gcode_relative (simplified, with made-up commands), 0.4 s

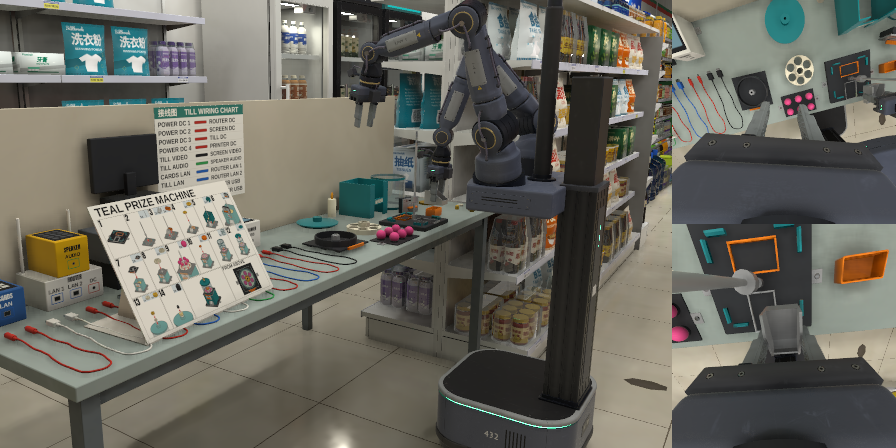R 355 -36 103, 8 -1 -100, -2 -100 1, 44. L 467 299 383, 19 -7 -98, -34 -94 0, 41. Base. Camera -628 2068 518, 55 -81 -22, -83 -56 1

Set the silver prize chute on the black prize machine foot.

T1 G91 G1 X2.6 Y31.9 Z-27.1 A0.4 B-0.1 C1.0 S33.6
T2 G91 G1 X0.1 Y0.1 Z-0.1
